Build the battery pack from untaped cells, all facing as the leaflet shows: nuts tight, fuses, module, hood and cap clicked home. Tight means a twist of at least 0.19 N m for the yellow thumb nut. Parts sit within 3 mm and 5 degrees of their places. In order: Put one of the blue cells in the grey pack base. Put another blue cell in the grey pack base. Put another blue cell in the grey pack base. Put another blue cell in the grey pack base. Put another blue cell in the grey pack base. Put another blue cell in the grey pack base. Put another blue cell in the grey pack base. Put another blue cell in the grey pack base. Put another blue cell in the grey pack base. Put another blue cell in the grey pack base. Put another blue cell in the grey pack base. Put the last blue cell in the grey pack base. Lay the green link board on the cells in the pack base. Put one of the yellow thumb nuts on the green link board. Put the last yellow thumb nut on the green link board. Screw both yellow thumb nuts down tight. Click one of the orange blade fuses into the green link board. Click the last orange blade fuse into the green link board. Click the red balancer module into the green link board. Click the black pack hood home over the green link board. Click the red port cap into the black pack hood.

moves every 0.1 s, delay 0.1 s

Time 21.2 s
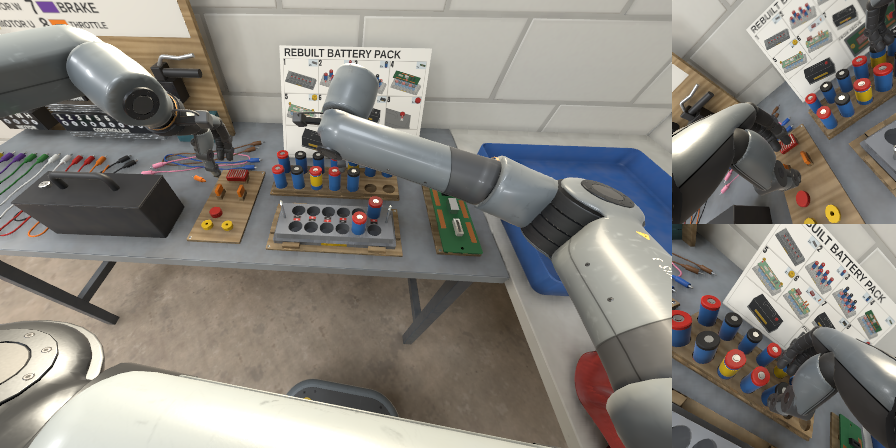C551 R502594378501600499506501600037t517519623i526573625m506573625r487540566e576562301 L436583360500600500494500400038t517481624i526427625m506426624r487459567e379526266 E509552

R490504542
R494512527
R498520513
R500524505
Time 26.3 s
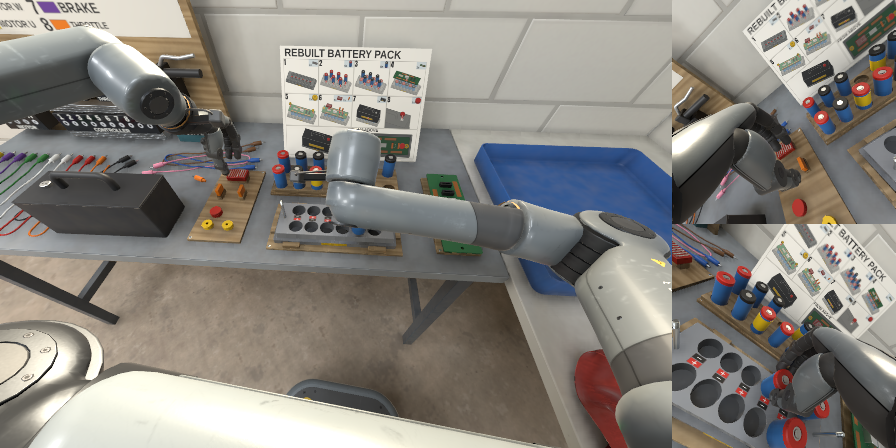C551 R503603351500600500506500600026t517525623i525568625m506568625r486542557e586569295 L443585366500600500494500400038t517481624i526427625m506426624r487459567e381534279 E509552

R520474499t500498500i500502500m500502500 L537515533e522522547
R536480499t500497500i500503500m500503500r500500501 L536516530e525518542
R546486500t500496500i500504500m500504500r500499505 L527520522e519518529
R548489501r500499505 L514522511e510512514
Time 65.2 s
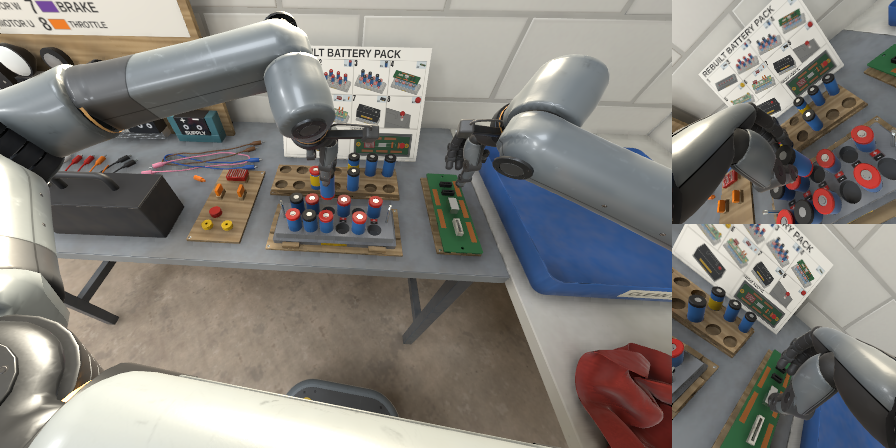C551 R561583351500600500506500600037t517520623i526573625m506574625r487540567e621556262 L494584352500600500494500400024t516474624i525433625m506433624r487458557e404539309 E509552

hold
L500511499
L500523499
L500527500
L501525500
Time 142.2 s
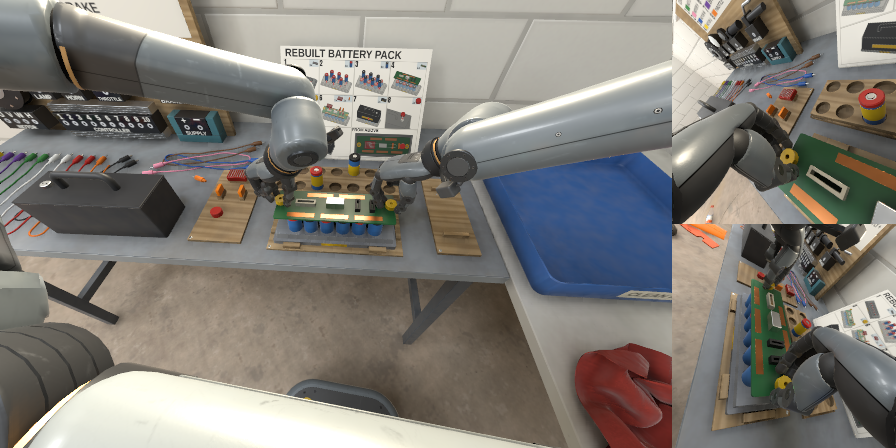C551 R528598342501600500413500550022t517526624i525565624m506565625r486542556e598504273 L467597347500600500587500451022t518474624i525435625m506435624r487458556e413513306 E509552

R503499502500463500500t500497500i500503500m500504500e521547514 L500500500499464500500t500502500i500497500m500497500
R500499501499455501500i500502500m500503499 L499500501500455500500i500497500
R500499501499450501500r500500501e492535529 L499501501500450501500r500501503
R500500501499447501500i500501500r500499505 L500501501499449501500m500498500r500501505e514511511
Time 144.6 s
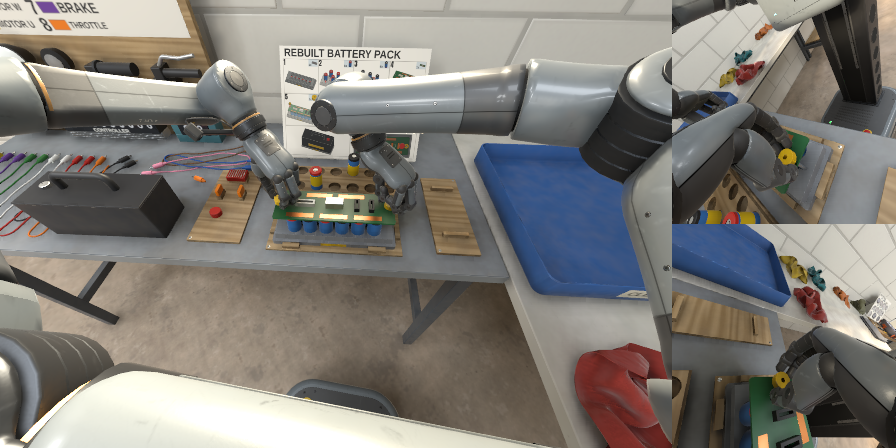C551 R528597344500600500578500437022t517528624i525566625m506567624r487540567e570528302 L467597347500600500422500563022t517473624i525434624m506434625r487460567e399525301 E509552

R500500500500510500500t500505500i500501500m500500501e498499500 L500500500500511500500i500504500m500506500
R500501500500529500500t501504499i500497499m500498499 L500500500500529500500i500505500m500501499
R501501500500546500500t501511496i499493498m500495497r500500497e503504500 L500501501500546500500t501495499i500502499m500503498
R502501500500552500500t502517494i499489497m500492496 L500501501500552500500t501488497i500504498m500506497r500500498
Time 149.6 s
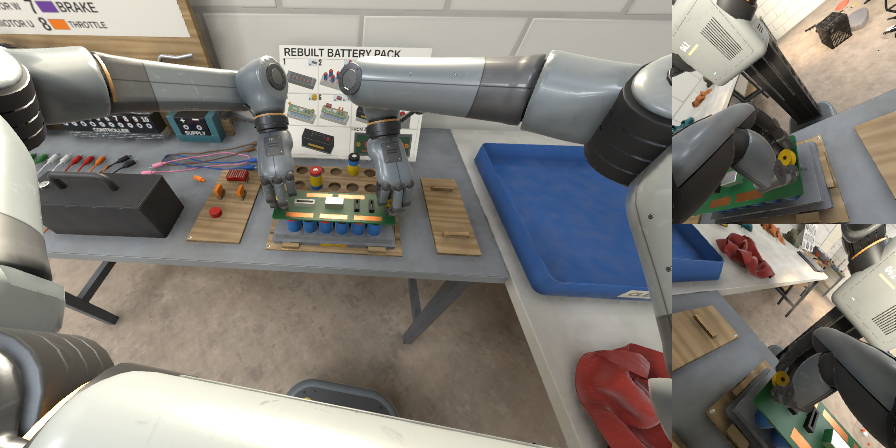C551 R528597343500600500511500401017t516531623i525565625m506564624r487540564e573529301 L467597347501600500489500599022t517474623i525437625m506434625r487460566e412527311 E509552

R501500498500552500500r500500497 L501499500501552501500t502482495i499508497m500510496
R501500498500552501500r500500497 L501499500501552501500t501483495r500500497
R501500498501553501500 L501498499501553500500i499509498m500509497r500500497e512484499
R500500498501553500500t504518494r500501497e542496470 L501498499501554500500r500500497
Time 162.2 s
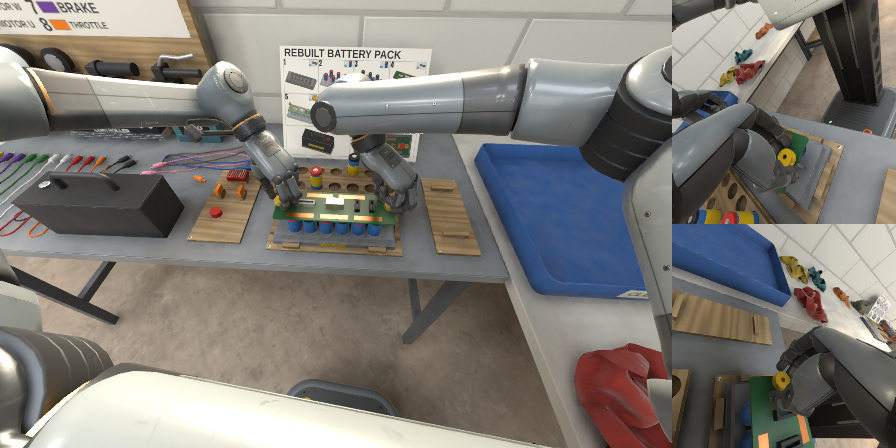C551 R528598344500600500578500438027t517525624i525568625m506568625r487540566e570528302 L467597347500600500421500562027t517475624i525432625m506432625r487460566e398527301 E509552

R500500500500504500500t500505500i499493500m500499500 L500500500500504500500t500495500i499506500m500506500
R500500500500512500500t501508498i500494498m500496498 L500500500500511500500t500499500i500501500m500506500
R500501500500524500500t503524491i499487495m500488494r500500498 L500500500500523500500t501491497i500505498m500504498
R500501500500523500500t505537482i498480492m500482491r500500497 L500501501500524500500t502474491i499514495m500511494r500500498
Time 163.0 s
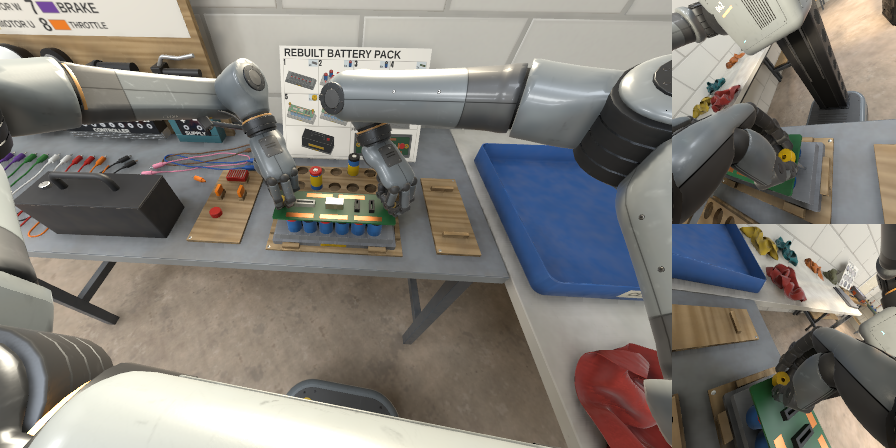C551 R528598344500600500556500417015t516532623i525564625m506564624r487540563e570530302 L467598347500600500445500583016t518470623i525438625m506437624r487460563e404528306 E509552

Rt506537481i498478491m500481491r500500497 Lt504460480i498522491m500520490r500500497
R500500499500504500500t506538480e499497499 L501499500500503500500r500500497
R500500499500523500500t507539479i498477490m500480490r500501498e502499499 L501499500501522500500
R500499499500539500500i498477491r500501498 L501499500501539500500m500520489r500499498
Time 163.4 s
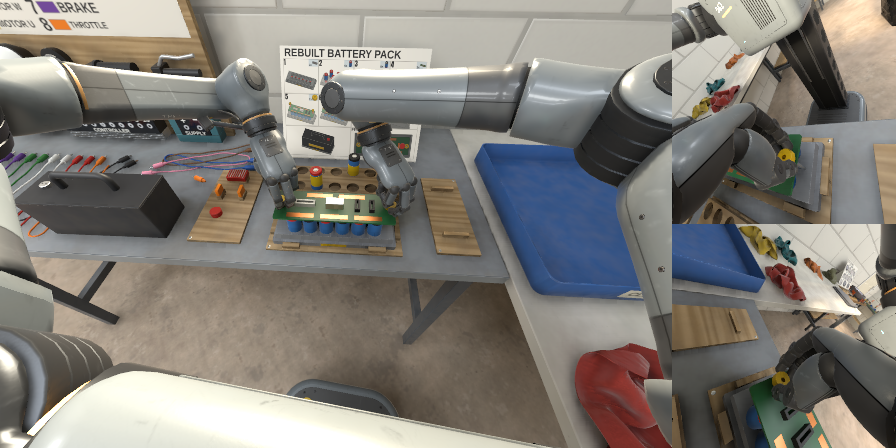C551 R528598344500600500554500416015t516532623i525564625m506564624r487540559e570529302 L467597347500600499446500584015t518469623i525438625m506437625r487460560e404528306 E509552

R500499499500529501500 L502498500500530500500
R500499499500511500500
R499499499500502500500m500481491r500501499 Lt505460479i498521491r500499499
hold
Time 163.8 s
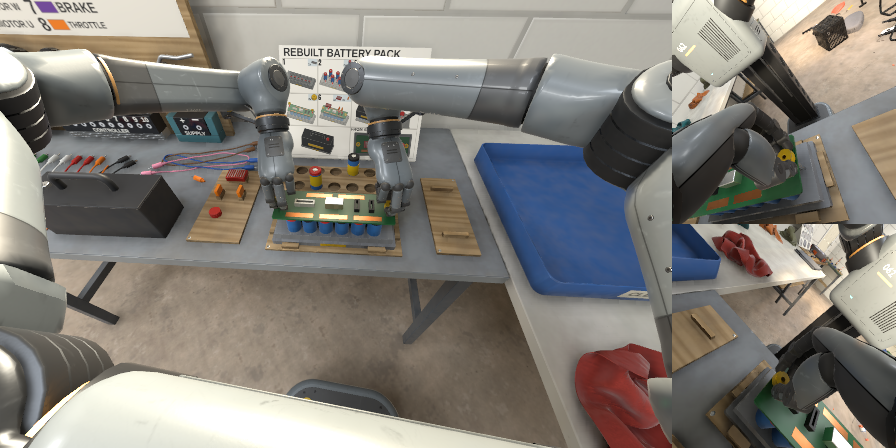C551 R529598343501600500518500402015t517532623i525564625m506563624r487541557e573530302 L467597347500600500481500598015t517469623i525439624m506437624r487459558e411528311 E509552

R500499499500503501500 L501498499500504500500
R500499498501522500500e509496496 L501498499500523500500e513495506
R500499498501539500500 L501498499500539499500
R500499498500529500500 L502498499500530500500
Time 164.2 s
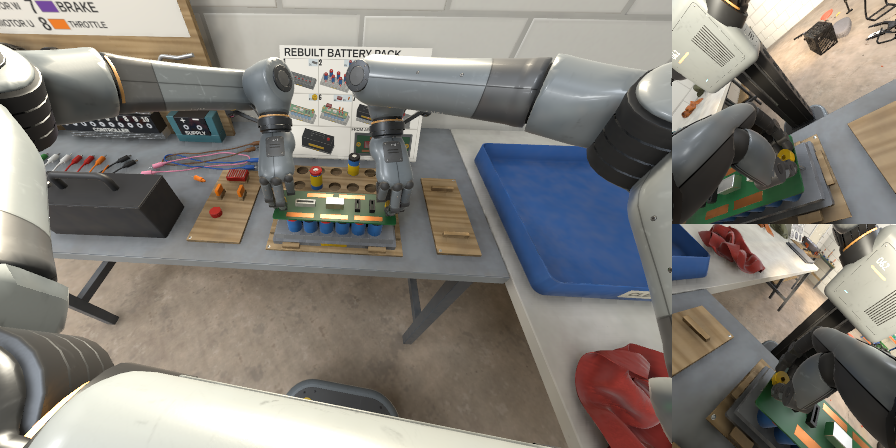C551 R529598343500600500504500400015t517532623i525564625m506563624r486542556e575529301 L467597347500600500496500600015t517469623i525439624m506437625r487458557e414527312 E509552

R500499499500510500500
R498499499500502500500 L500497498
R499499499 L501497498
hold
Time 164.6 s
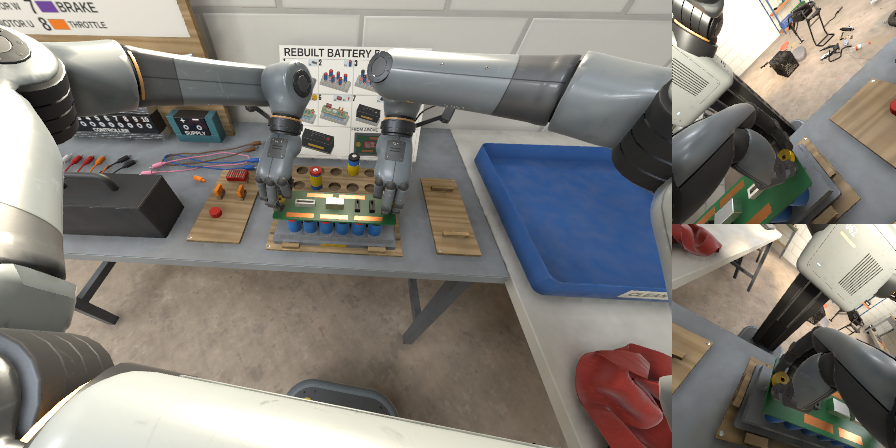C551 R529598343501600500477500403015t517532623i525564625m506563624r486542556e579529299 L467597347500600500522500597015t517469623i525439624m506437624r487458557e418527314 E509552

R499499499501503501500e501496499 L501498499500504500500
R500499498501522500500e513493493 L501498499501523499500
R500499498500539500500 L502497498501539499500
R500499499500529501500 L502497498500529500500
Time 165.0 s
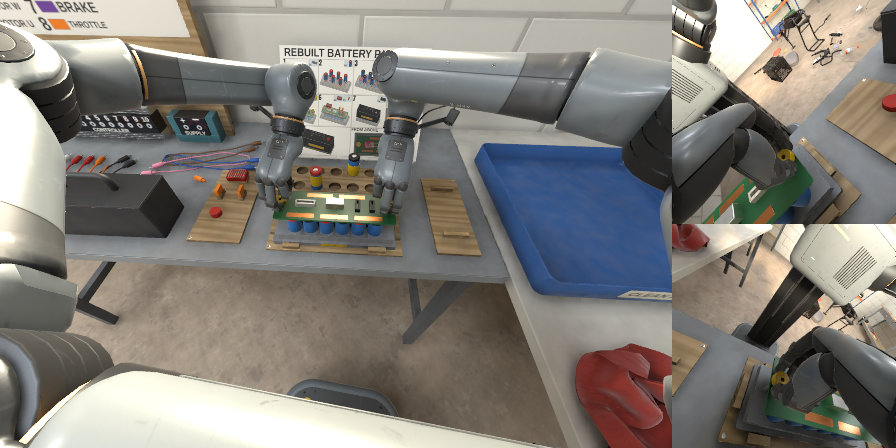C551 R529598343501600500463500407015t517532623i525564625m506563624r486542556e582528298 L467597347500600500537500593015t517469623i525439624m506436625r487458557e419526314 E509552

L501497498500511500500
hold
hold
R500499498501523500500e520501489 L501498498500523500500e506490499
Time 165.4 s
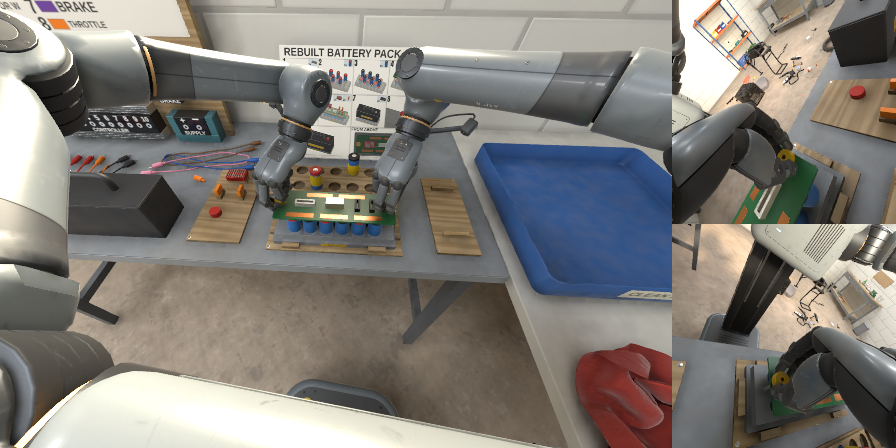C552 R529597343500600499440499420015t517532623i525564625m506563624r486542556e587527295 L467597348500600500559500581015t517469623i525439624m506437624r487458557e421525314 E509552

R500499498501542499500 L501498497500542500500t504461480m500521489r500499499
R500499498500530500500 L502497497500531500500
R500499499500510501500t505539479
L500498497500502500500
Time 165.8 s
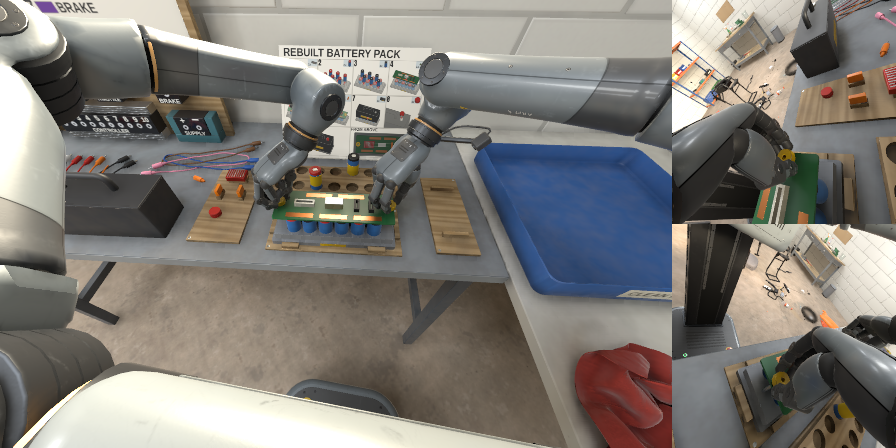C551 R528598343500600500414500449015t517532623i525564625m506563624r486542556e595526290 L467597348500600500586500552015t518469623i525438625m506437624r486457556e422521314 E509552

R499499499
R499499499501504500500 L500498497500504500500
R499500499501523499500 L500498497500523499500
R499500499500539499500 L501498497500539499500
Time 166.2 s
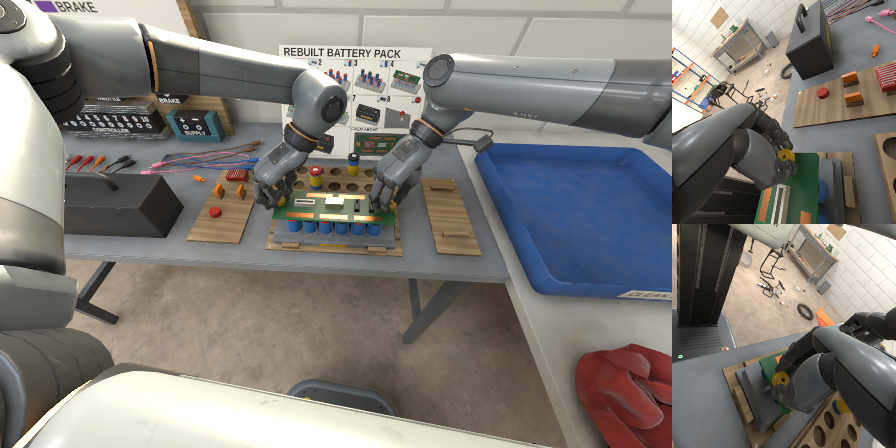C552 R529598343500600500412499452015t516532623i525564625m506563624r486542556e596526288 L467597348500600500588500548015t518469623i525439624m506437624r486457556e423521314 E509552

R499499498500529500500 L501498497500529500500
L500498497
Rt512540479i498480491
R499499501501500500500 L499498497500501500500
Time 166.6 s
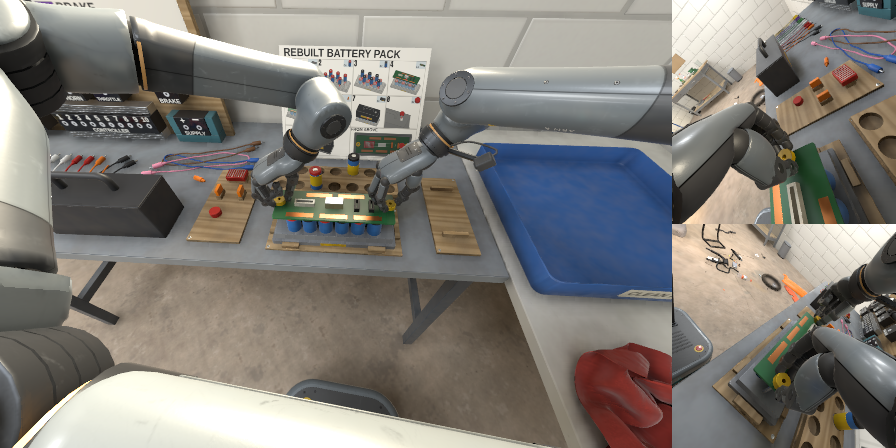C551 R529598342500600499401500489015t511531622i525562624m506564624r486542556e602523282 L467597348500600500599500512015t519469623i525438625m506437624r486457556e421518312 E509552

R500499500 L500498497t501461479
hold
R499499500500504500500 L500498497500504499500
R499500500500522499500t513540479e503484488 L500498497500522499500e493490493
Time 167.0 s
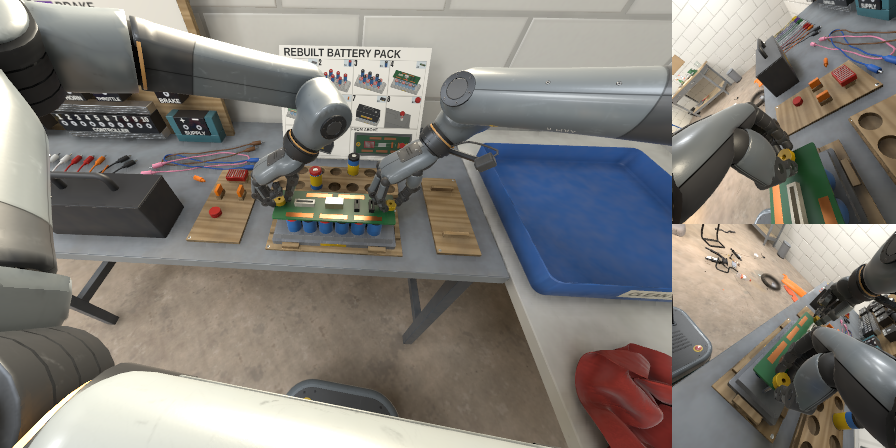C552 R529598342500600499401500489015t512531623i525562624m506563624r486542556e603522281 L467597348500600500599500511015t518469623i525438624m506437624r486457556e421518312 E509552

R499500500501539499500 L500498497500539499500
R500500499501530500500 L499498496500531500500
R500500499500511500500 L499498497500512500500
hold
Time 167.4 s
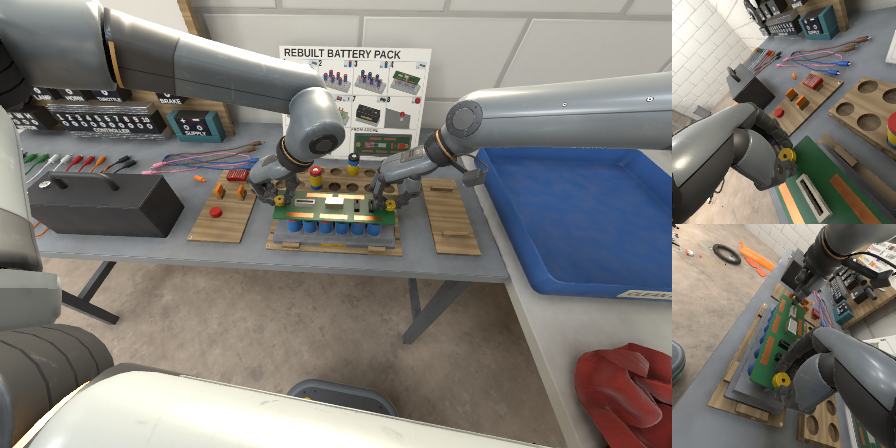C551 R529598343500600500404500528015t513531623i525562624m506563624r486542556e604515276 L468597348500600501596500472015t517469623i525437625m506438624r486457556e418515309 E509552

R500500500
R500500500501502500500t514541479e497495500 L499499499500502500500
R500500500500512500500e493483496 L499499499500512500500
R499501500500522499500 L499499499500522500500
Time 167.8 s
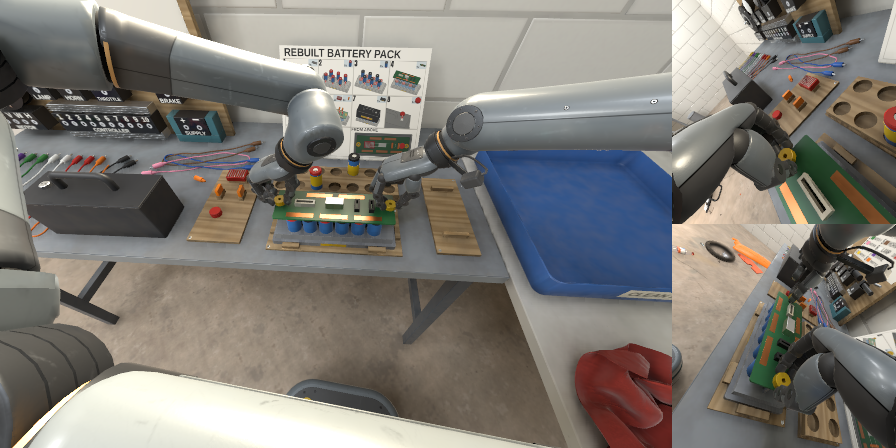C551 R529598342499600500405499532015t513531623i525563624m506563624r486542556e603511275 L467597347500600500595500468015t517469623i525437625m506438624r486457556e416514308 E509552

R499500500500518499500 L499499499500518500500
R500500500500508500500
hold
hold
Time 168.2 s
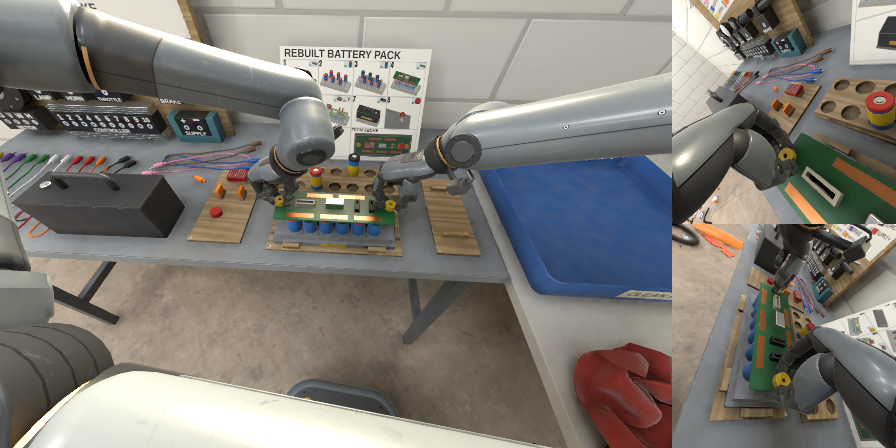C551 R528598342499600499413500550015t518531623i525562624m506563624r486542556e600505273 L467597347500600500587501451015t518469623i525437625m506438624r486457556e414514307 E509552

Rt507534485i499484494m500484493 Lt501462480i498523490m500518490
R500500501500497499500t502514496i499494498m500494498
R500500501500483499500t499500500i500501500m500501500
R501500501500468500500t499499500e516540513
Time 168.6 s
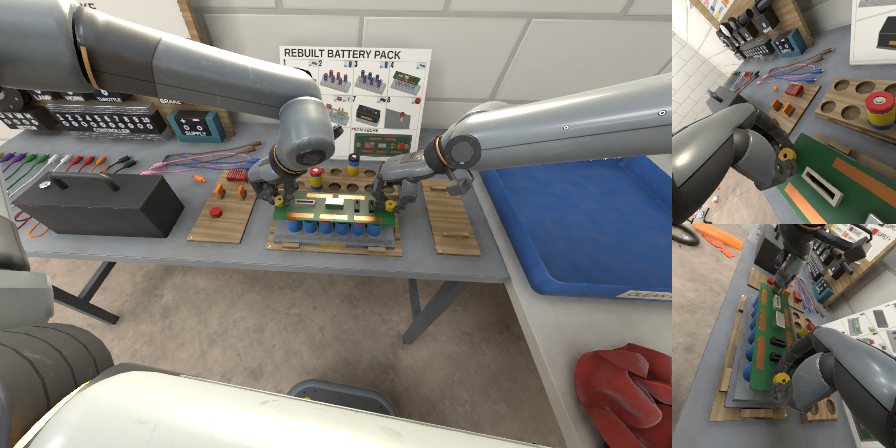C551 R528598342501600500411501545016t519530624i525562624m506564624r486542556e602510275 L467597347500600500587500451015t518469623i525437625m506438624r486457556e414514307 E509552

R502499501500459501500t499499499i500502500m500502500
R501499501500453501500t499499500i500502500m500502500e494534526
R500499501499448500500t499495500i500504500m500505500r500500501
R500499500499446500500t499494500i500505500m500505500r500499505e473525534
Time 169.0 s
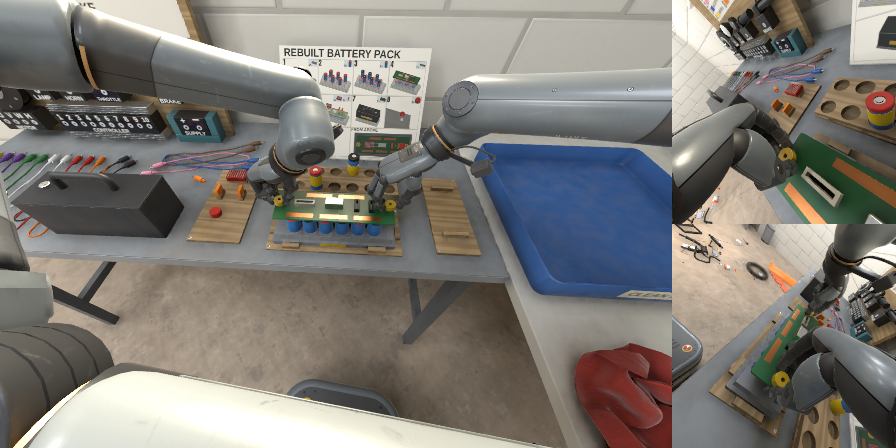C551 R529598343500600501400500492021t518528623i525566624m506566624r486542556e603522281 L467597347500600500587501451015t518469623i525437625m506438624r486457556e414514306 E509552

R500499500499446501500t499496500i500505500m500503500r500498506e467519532
R499499500499446501500t499499500i500501500m500500501r500498507
R499499500499446500500i500499500m500499500r500499505e461511525
R499500499500446500500i500498500
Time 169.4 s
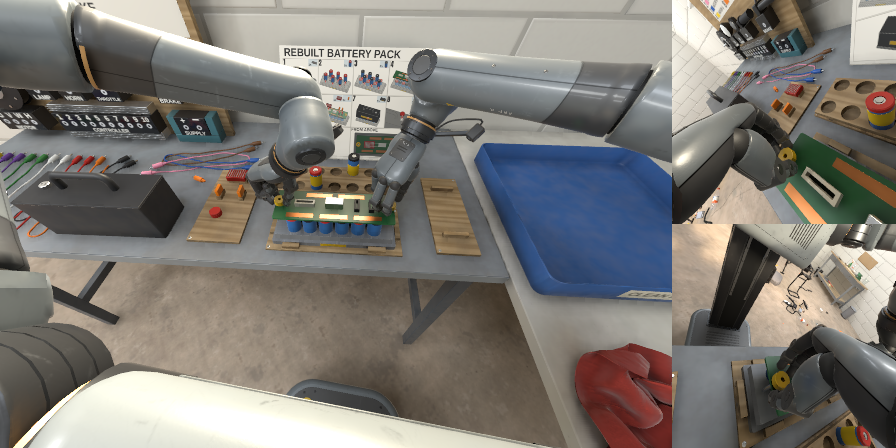C551 R529598343500600500445500417031t517523624i526571624m506570625r487540564e585532297 L467597347500600500587501451015t518469623i525437625m506438624r486457556e414514306 E509552

R498499499500446500500r500500502e467505515
R499500500499446500500e469500511
R499499500499454499500e474490506
R499499499499475499500
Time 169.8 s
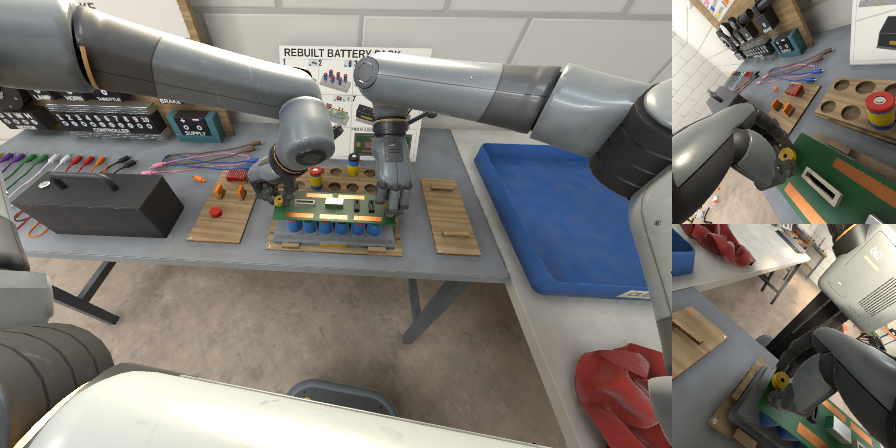C551 R529598344499600500521500402029t517524624i526570624m506569624r487540566e573531302 L467597347500600500587500451015t518469623i525437625m506438624r486457556e414514306 E509552

R500499499500492500500
hold
hold
Rt500504500i500496500m500496500 Lt500462481i498523490m500518491
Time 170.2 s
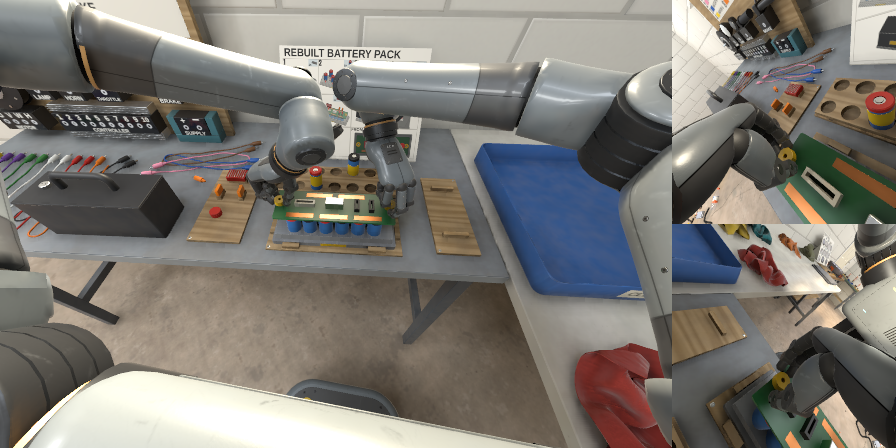C551 R529598344500600500534500406029t517524624i526569624m506569624r487540567e572531302 L467597347500600500587501451015t518469623i525437625m506438624r486457556e414514306 E509552

R499500499t500505500
Rt500505500i500496500m500496500
Rt500504500i500496500m500495500
Rt500504500i500501500m500500501
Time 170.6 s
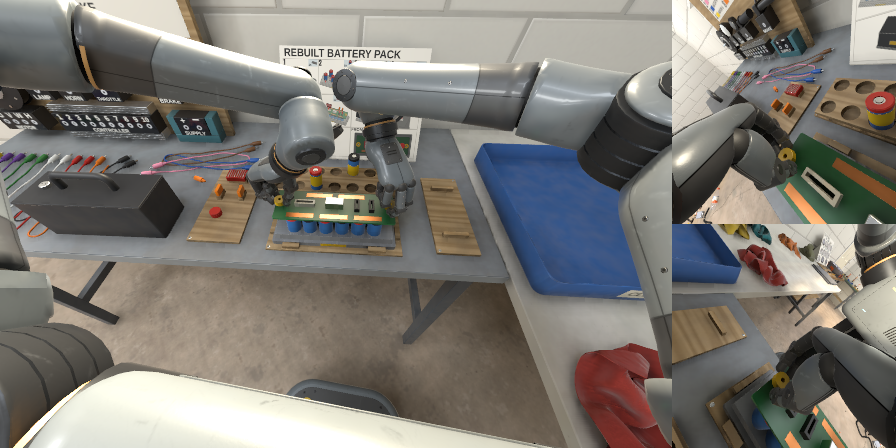C551 R528598343500600500534500406021t517528624i525566625m506565624r487540567e572531302 L467597347500600500587500451015t517469623i525437625m506438624r486457556e414514307 E509552

Rt500506498i500497499m500497499
Rt502523492i499488496m500489495r500501498
Rt505536483i498480493m500482491r500500497
R500499499500504500500t506539480i498479492m500480490r500500497 L499499499500503500500
R500499499500523500500t506539480i498478492m500480490r500500497e506498498 L499499499500514499500
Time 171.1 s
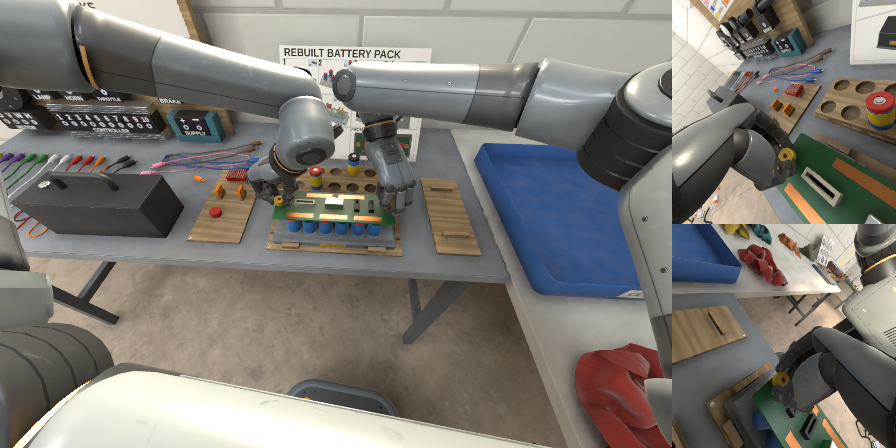C551 R528598343500600500534500406015t517532623i525564624m506564624r487540564e572531302 L467597347500600500587500451015t517469623i525437625m506438624r486457556e414514306 E509552

R500499499500539500500r500500497 L499499499500523499500
R499499499500530500500i498480492m500479490r500500497 L499499499500518500500
R498499499t512540479m500478489r500500497 L500499499
hold
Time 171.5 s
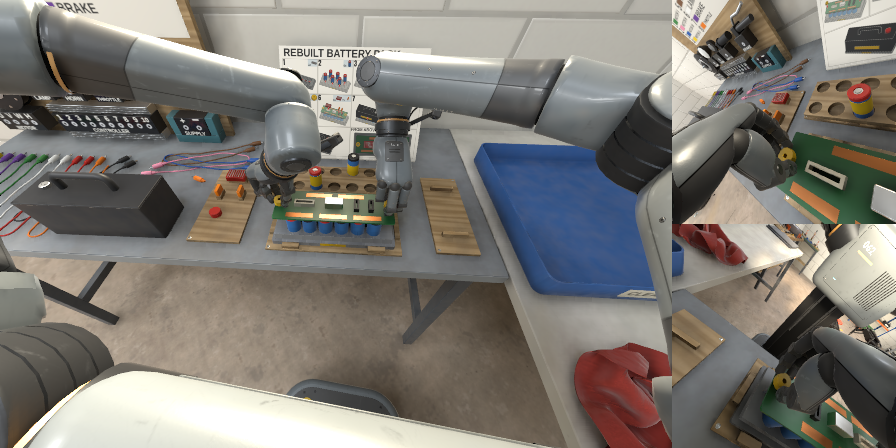C551 R529598343500600500494500400015t509532622i525561624m506565624r487540560e576531301 L467597347500600500574501432015t517469623i525437625m506438624r486457556e409513303 E509552

Rt516540479r500501497 L499499499
Lt499470487i499518493m500514493
L499499499500500500500t499489497i500506498m500505498
Rt517540479r500501499 L499499499500497500500t500501500i500499500m500499500
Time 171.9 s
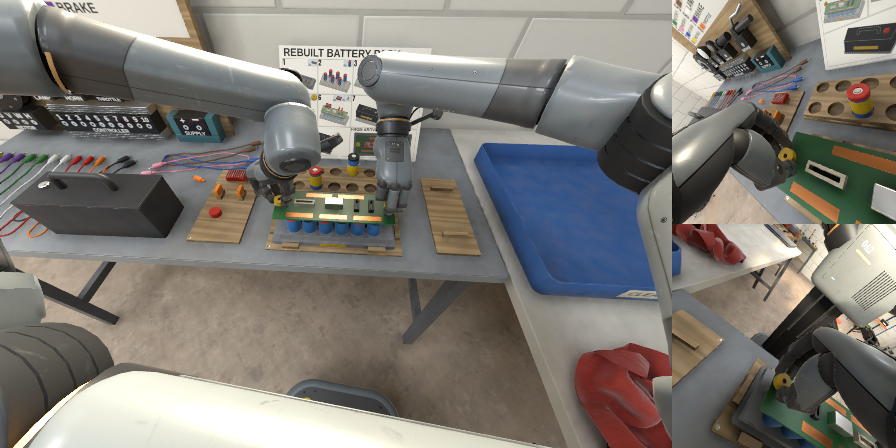C551 R529598343500600500494500400015t509532622i525561624m506565624r487541557e576531301 L467597347500600500574500432015t517469623i525436625m506438624r486457556e409513303 E509552

L499499500500482500500t500501500i500499500m500499500
R497499499500501500500 L500499500500466500500t500501500i500499500m500499500e522502515
Rt516541478r500501500 L500499500500459500500t500501500i500498500m500498500
L499499500500459500500t500505500i500495500m500495500r500501502
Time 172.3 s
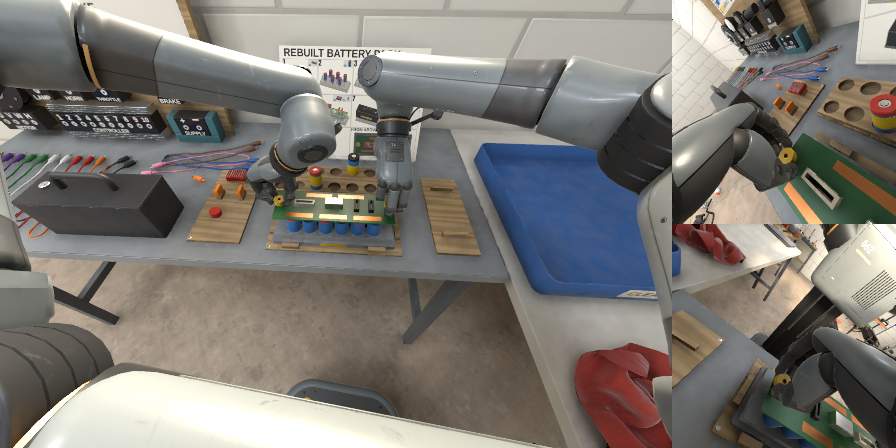C551 R529598343500600499494500400014t517532623i525561624m506565624r486542557e576531301 L467597347500600500593500462021t517472623i525433625m506435625r486457556e414514307 E509552

Rt509540479 L499500500499458500500t500506500m500494500r500501505
Rt502535481m500477488 L499500500499458500500t500503500i500498500m500496500r500501505
R495498503t494519489i499485494m500482492 L498500501500458500500m500499500r500501505e509510508
R495498505 L497501502500461500500r500501505
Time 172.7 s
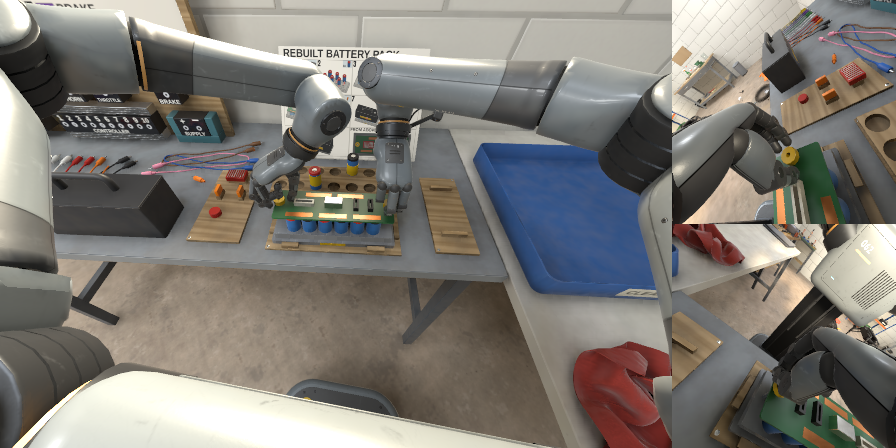C551 R529598343501600499494499400000t529552616i524557622m506559623r486543557e577531301 L467596347500600500594500534030t517476623i526430625m506430625r487458562e422520314 E509552

Ri499483493m500482491 L497501502500476500500r500501504
Rt495520488i498481492m500480490 Lr500501503
hold
Ri498479491
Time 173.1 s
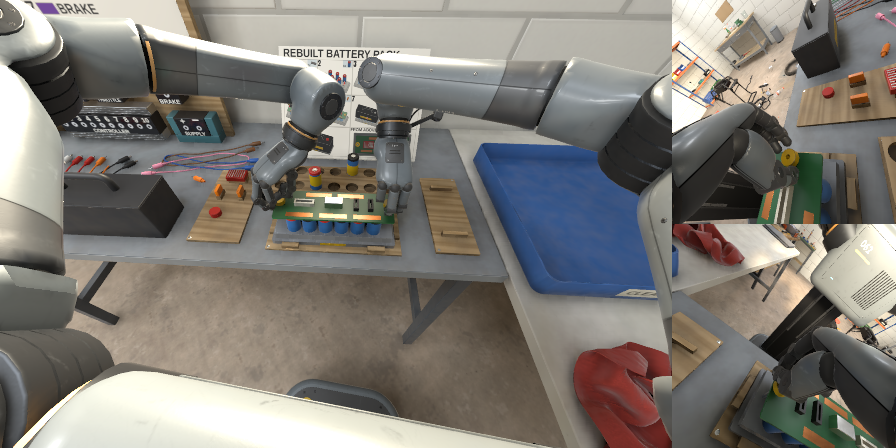C551 R529598343500600499493499400000t529553616i525559624m506559624r486543557e576531301 L467596348500600500585500553030t517476623i526430625m506430625r487460566e422521315 E509552

Rt495521487m500479489
Ri498478491 L499501501
L499502502t500496501i499507500m500505500
Ri498478490 L499503503
Rt495522486i498477490m500479489 L498503503t500495500i499507500m500506500
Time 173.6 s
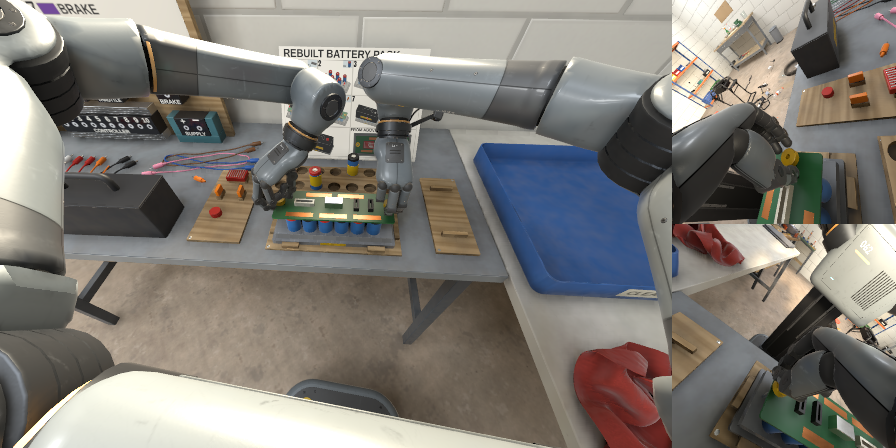C551 R529598343500600499494499400000t529553617i525558624m506558624r486543557e576531301 L467597348500600501585500553023t517474624i525434625m506434625r487460566e422522315 E509552

R495499504 L499502503t500494500i500502500m500506500
L499501502t500499500i500501499m500506500
Rt495523485m500478488 Lt501492498i499508498m500504498
R495499505i498477489 Lt503476491i499517495m500511494r500500498
Lt505462482i498524491m500518490r500500497
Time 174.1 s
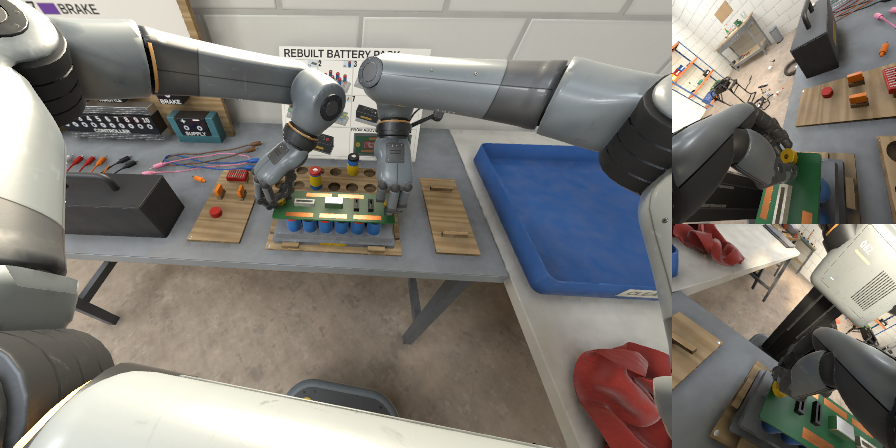C551 R529598343501600499494499400000t529553617i525558625m506558624r486543557e577531301 L467597348500600501585500553017t517471624i525436625m506438625r487460566e422522315 E509552

Lt506461480i498524490m500519490r500500497
Lt505468486i498520492m500515493r500500497
Lt505471488i498519493m500514493r500500497
L498501503r500500497
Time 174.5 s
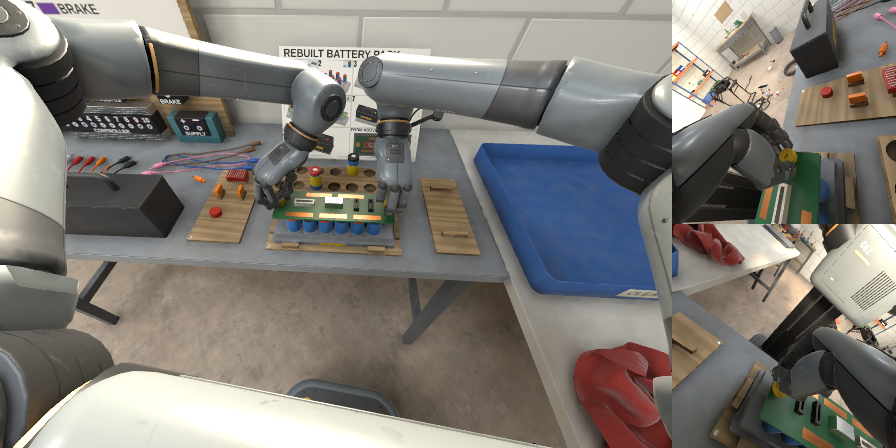C551 R529598343500600499494499400000t529553617i525558625m506558624r486543557e577531301 L467597348500600501585500553016t516469623i525436625m506438624r487460562e422522315 E509552

Lr500500497
L498502503t505470487i498520493
Lt506466484i498522491m500516492r500499498
Lt507462481i498524490m500518491r500499498
L498501503500501500500t507460479i498525489m500520490
R496499505501516500500e506496497 L498501503500516499500r500499499
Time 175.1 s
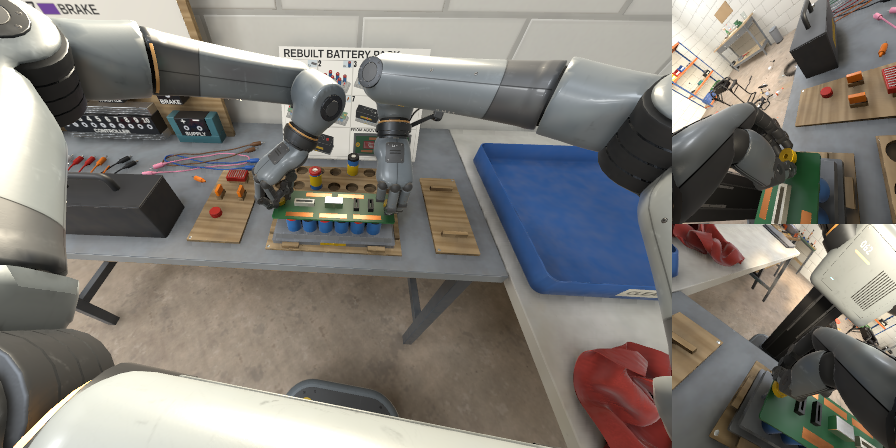C551 R529598343500600499494499400000t529553617i525558625m506558624r486543557e576531301 L467597348500600500585500553015t516469623i525437625m506438624r487459558e423522315 E509552

R496499504501538500500e521494490 L498501502500537499500
R498499505501535500500e521496490 L498502502500534500500m500519490r500498499
R501500506501516500500i498474489e509497495 L499502502500516501500
Rm500483490 Lm500515492
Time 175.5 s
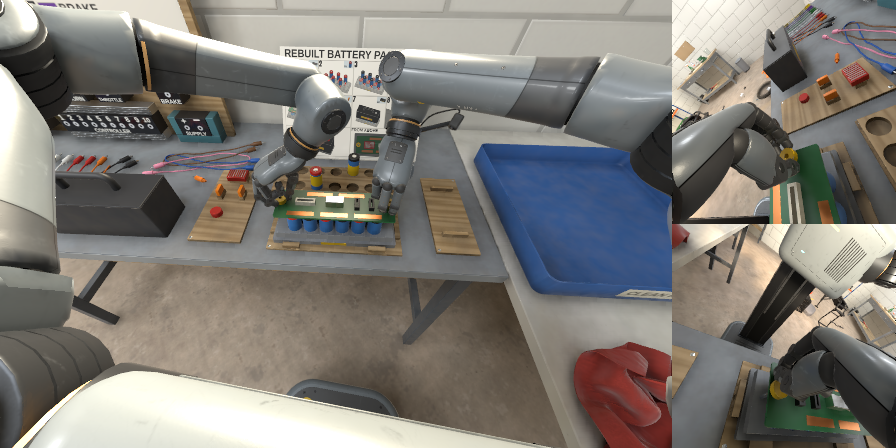C551 R528598342500600499456499410000t527554617i525560625m506553623r486543557e583529299 L467597349500600501599500516014t522469623i525437625m506441624r486457556e422519314 E509552

Rt497522486
Ri498473488m500483490
R503496506 Lt499460479
R503491506t498522485
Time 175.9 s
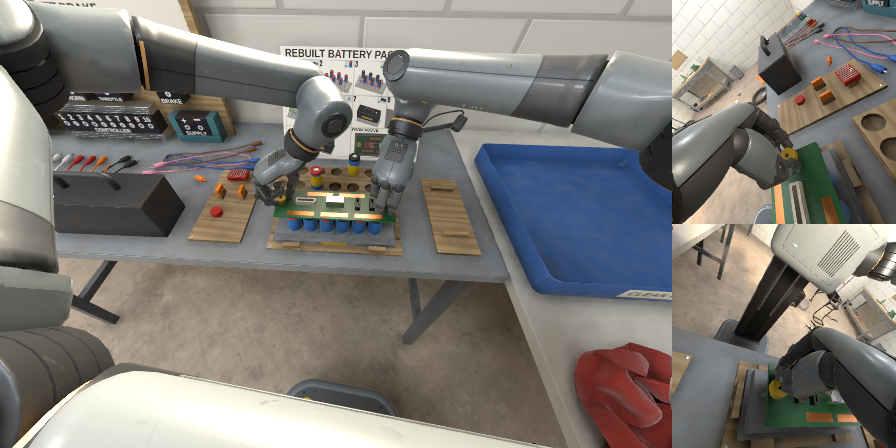C551 R528597342500600499455499411000t526555617i525561626m506552623r486543557e584529298 L468597348500600500599500515014t522469623i525437625m506441624r486457556e422518314 E509552

R504487506t498522485i498472487m500483489
R505487504m500483489 Lt498460479m500515491
R504490502m500491495
R500497501i498471487m500500501
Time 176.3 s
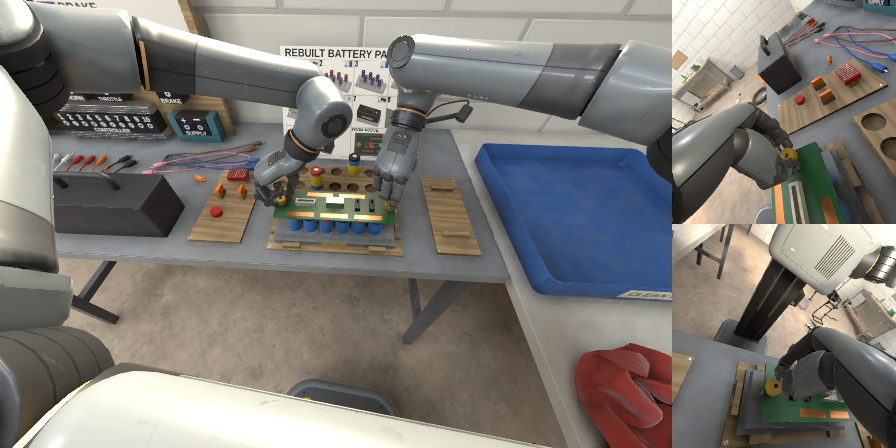C551 R529592343500600500454500411000t525555617i525561626m506536613r486543557e584527297 L467597348500600500599500515014t521469623i525436625m506440624r486457556e422518313 E509552

R498500501t499523485
hold
Rt498521485i498472488r500500499 Lt498461480i498526489
Rt497515490i498475491m500503503r500501498
